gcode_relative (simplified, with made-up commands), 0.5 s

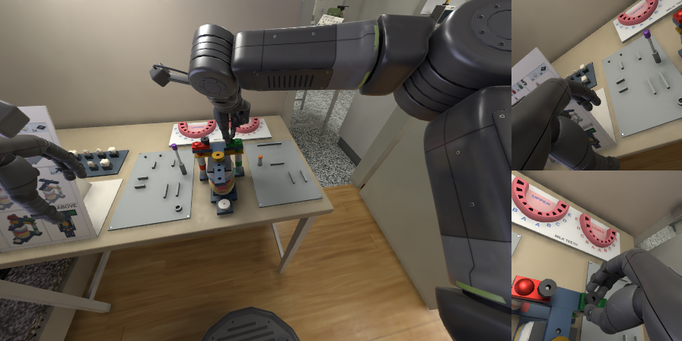R 564 -31 980, -1 1 -100, 96 -29 -1, 13, tips 14 33 124, 24 62 125, 6 61 125, -9 40 61, -21 39 55. L 394 248 1013, 1 0 -100, -99 -17 -1, 74, tips 15 -2 124, 24 -91 126, 7 -92 125, -10 -40 66, -21 -39 59. Base. Camera 170 -16 1251, 67 -16 -72, -20 -98 4

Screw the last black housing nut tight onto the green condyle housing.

T1 G91 G1 X1.5 Y0.8 Z0.1 A-0.4 B-0.4 C-56.3 S0.3
T1 M100 (thumb) 1.0 0.1 -0.2
T1 M100 (ring) -0.9 0.9 -3.2
T1 M100 (little) -0.2 1.0 -2.5
T2 G91 G1 X-0.2 Y0.4 Z0.0 A0.0 B0.0 C0.0 S74.7
